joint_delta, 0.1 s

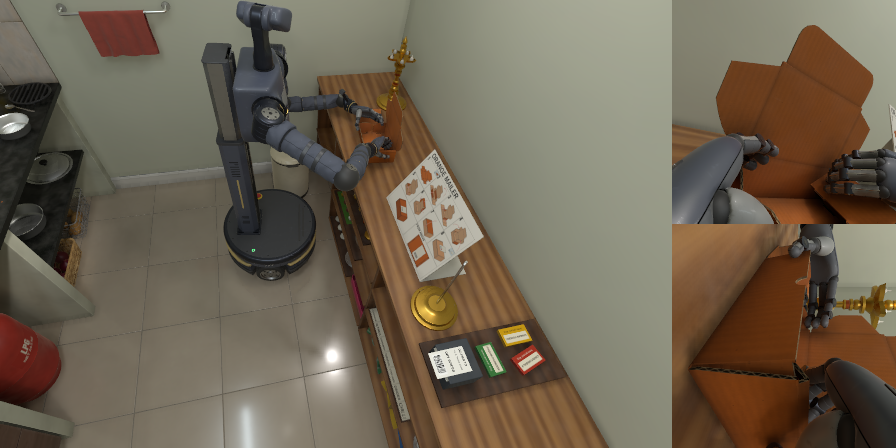R joints 76 36 -108 104 -8 -24 33, 581 -17 52, 77 9 -63, 1 99 15, 38, tips 13 31 124, 20 88 125, 4 81 126, -12 78 121, -26 78 109. L joints 0 20 4 97 101 -51 -16, 512 166 66, 12 -94 -31, -94 0 -34, 96, tips 16 5 124, 21 -115 119, 4 -116 120, -12 -116 117, -29 -113 96. Torso joints 627. Base. Camera 189 -1263 1186, 9 59 -80, 100 -6 7

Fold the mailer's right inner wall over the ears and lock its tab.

R500498499498501501500499t500501500i500500500m500500500r500499500l500500500 L501510494503490504537500t500497501i500500500m500500500r496504501l500500500 B500500500
